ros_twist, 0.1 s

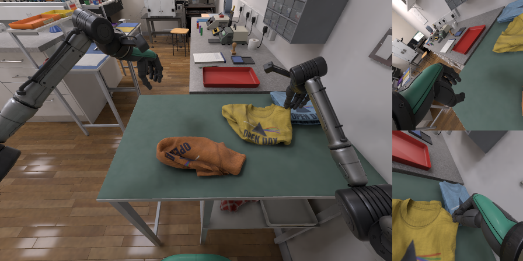R 607 -352 992, 8 -7 -99, 77 -63 11, 0, tips 14 43 125, 22 51 126, 1 49 127, -12 47 122, -28 49 110. L 601 143 1091, 9 -5 -99, -89 45 -10, 30, tips 15 -25 124, 21 -70 125, 4 -70 125, -13 -70 122, -27 -72 109. Base. Head 0 42. Camera 113 0 1359, 70 0 -72, 0 -100 0

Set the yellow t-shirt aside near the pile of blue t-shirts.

right_twist: {linear: {x: -0.046, y: 0.008, z: 0.076}, angular: {x: -0.09, y: -0.08, z: 0.00}}
right_gripper: {position: 0.000}
right_thumb: {thumb_x: 0.001, thumb_y: 0.010, thumb_z: 0.000}
right_index: {index_x: 0.000, index_y: 0.000, index_z: 0.000}
right_middle: {middle_x: 0.000, middle_y: 0.000, middle_z: 0.000}
right_ring: {ring_x: 0.000, ring_y: 0.000, ring_z: 0.000}
right_little: {little_x: 0.000, little_y: 0.000, little_z: 0.000}
left_twist: {linear: {x: 0.000, y: 0.000, z: 0.000}, angular: {x: 0.00, y: 0.00, z: 0.00}}
left_gripper: {position: 0.029}
left_thumb: {thumb_x: 0.000, thumb_y: 0.000, thumb_z: 0.000}
left_index: {index_x: 0.000, index_y: 0.000, index_z: 0.000}
left_middle: {middle_x: 0.000, middle_y: 0.000, middle_z: 0.000}
left_ring: {ring_x: 0.000, ring_y: 0.000, ring_z: 0.000}
left_little: {little_x: 0.000, little_y: 0.000, little_z: 0.000}
cmd_vel: {linear: {x: 0.000, y: 0.000}, angular: {z: 0.00}}
head: {pan: 0.00, tilt: 0.00}
